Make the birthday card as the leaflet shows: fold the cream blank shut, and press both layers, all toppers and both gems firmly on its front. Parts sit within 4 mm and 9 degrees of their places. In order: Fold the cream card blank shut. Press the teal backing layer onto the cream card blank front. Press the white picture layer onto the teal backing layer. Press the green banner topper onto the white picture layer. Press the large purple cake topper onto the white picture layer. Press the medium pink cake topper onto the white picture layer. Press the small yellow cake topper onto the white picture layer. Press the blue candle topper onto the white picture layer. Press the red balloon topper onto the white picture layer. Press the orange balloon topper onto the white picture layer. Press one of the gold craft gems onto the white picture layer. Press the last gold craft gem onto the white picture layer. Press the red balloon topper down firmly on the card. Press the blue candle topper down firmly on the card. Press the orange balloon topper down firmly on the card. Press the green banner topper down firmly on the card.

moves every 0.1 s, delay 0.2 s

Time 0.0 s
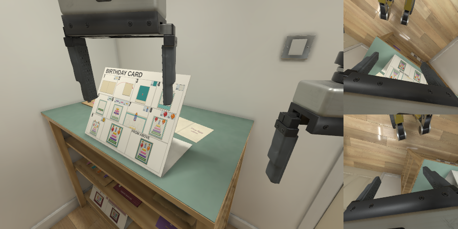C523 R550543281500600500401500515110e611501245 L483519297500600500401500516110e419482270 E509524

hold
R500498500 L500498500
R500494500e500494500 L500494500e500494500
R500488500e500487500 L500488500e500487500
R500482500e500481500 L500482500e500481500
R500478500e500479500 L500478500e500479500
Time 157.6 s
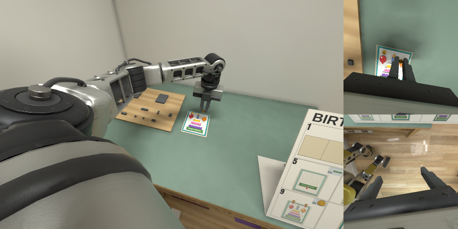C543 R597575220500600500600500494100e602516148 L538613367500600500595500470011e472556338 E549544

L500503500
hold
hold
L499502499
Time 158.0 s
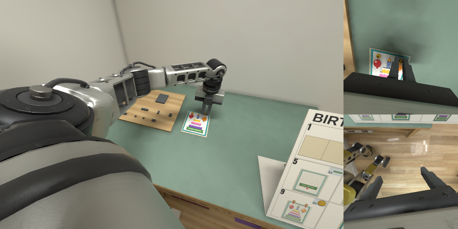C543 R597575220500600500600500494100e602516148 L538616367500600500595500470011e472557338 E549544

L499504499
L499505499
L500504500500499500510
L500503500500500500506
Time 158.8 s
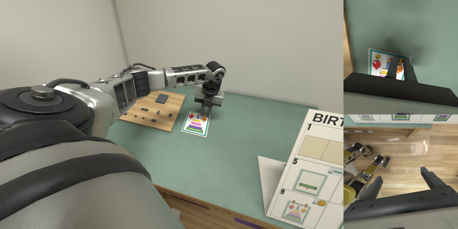C543 R597575220500600500600500494100e602516148 L538618367500600500596500470017e472558338 E549544

L501492499499500500500
L504492497495500498500
L506495493492500496500
L507497492490499495500
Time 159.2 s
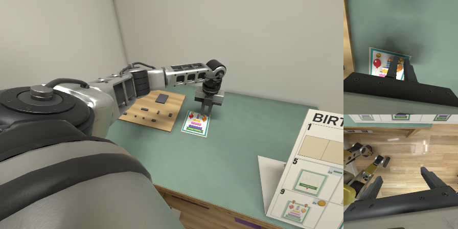C543 R597575220500600500600500494100e602516148 L538616366500600499596499470017e472557338 E549544

L506499492491499495500
L504502495494500497500
L502506498
L501505500
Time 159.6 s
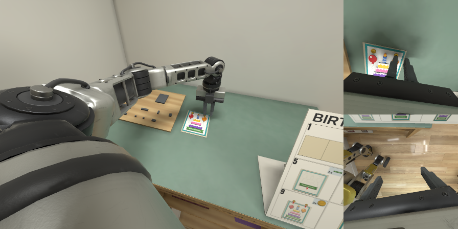C543 R597575220500600500600500494100e602516148 L541615363508599485595489472017e473558337 E549544

L500503500
hold
L500502500
hold
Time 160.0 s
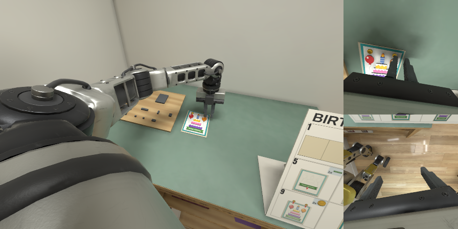C543 R597575220500600500600500494100e602516148 L541616363508599485595488472016e474558337 E549544

L500502500
hold
L500502500
L500503500
hold
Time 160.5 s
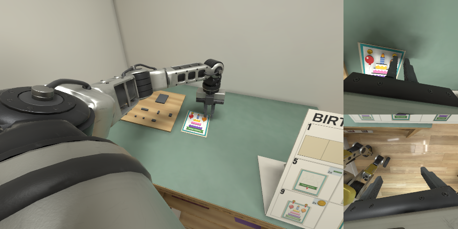C543 R597575220500600500600500494100e602516148 L541617363508599485595489472017e474558337 E549544

hold
hold
L500501500
hold
L500500500
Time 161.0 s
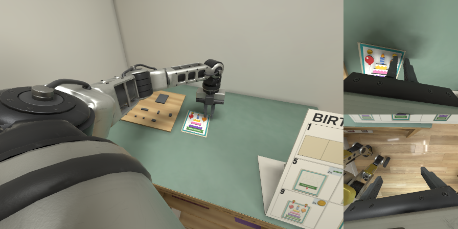C543 R597575220500600500600500494100e602516148 L541617363507599485595489472017e474558337 E549544

L499499500
L500494500
L499490499500500500540
L493491497502500500540
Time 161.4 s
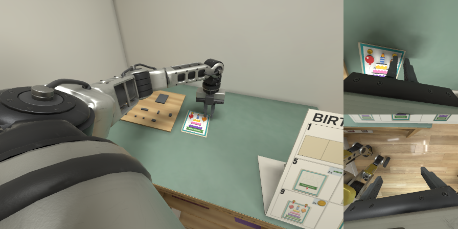C543 R597575220500600500600500494100e602516148 L541616363507599485595489472017e473558337 E549544

L485497494504500501540
L475501490506500503517
L469502488507500504500
L469502488507500505500
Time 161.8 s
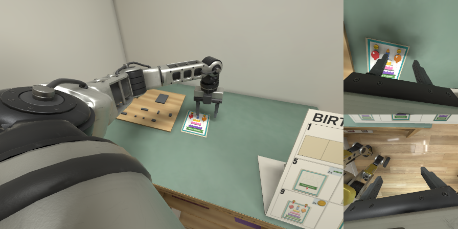C543 R597575220500600500600500494100e602516148 L535614360505599491595492471072e465557338 E549544

L475503489506500504500
L485506493504501502500
L492509497
L498508499500500501500
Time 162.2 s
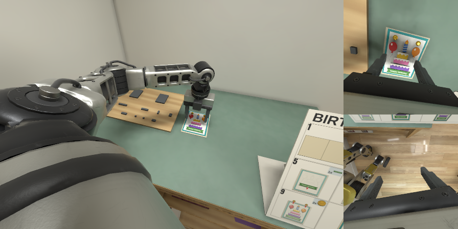C543 R597575220500600500600500494100e602516148 L524616356500600500595500470072e455556338 E549544

L499507500
L498504501
L496501501
hold
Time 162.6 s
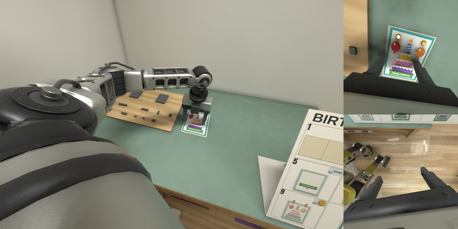C543 R597575220500600500600500494100e602516148 L524618356500600500596500471072e454557337 E549544

hold
hold
L502500500
L505500499500500500485
hold
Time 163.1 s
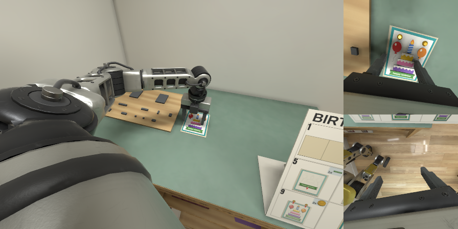C543 R597575220500600500600500494100e602516148 L523618356500600500596500471072e454557337 E549544

hold
hold
L500499500
L500493500
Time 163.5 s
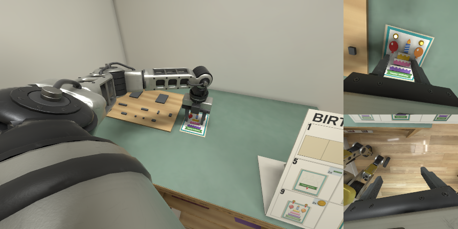C543 R597575220500600500600500494100e602516148 L524618356500600500596500471057e455557337 E549544

L501486499500500500523
L502480495
L503478492
L503481492500501500500
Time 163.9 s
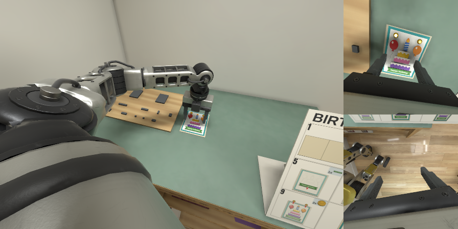C543 R597575220500600500600500494100e602516148 L525611354500600500596500471080e455555338 E549544

L502487494
hold
L500498500
hold
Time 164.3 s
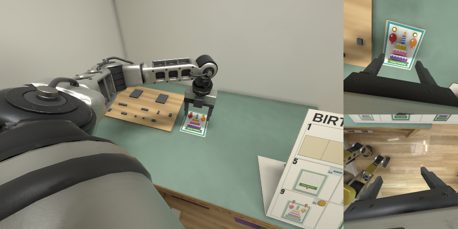C543 R597575220500600500600500494100e602516148 L526607352500600500595500470080e455554338 E549544

L500500500
L500501501500500499460
L499505505498500498460
L498509511495500497460
L498513515492499496476
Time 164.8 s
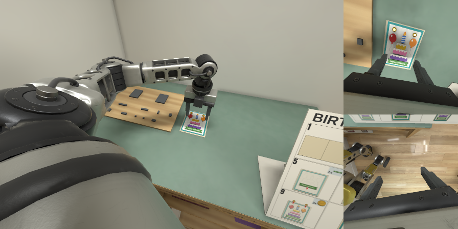C543 R597575220500600500600500494100e602516148 L525608354501600498595498470040e454554338 E549544

L498514517492499496500
L498514515493500496500
L498512512494500497500
L499509507
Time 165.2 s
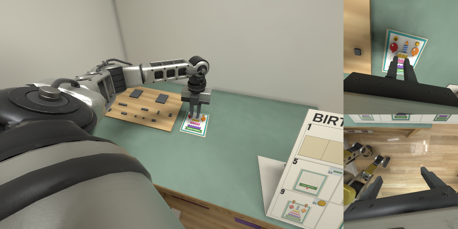C543 R597575220500600500600500494100e602516148 L524613360507599488595490471016e455555338 E549544

L500507503
L500505500
L499503500500500500500
L500502500
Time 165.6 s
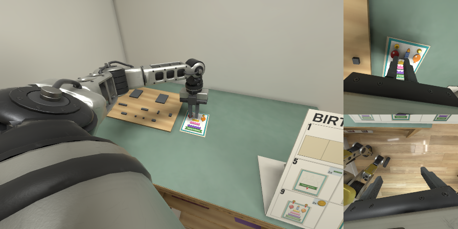C543 R597575220500600500600500494100e602516148 L524616362508599485595488472016e455557338 E549544

hold
L500501500
hold
L500502500
hold
L500502500
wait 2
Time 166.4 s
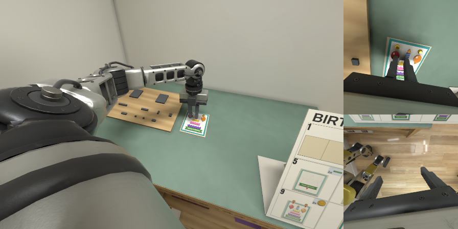C543 R597575220500600500600500494100e602516148 L524617362508599485595488471016e456557338 E549544

hold
L500501500
L500500500
L500498500
L500494500
L501489500
L508492500
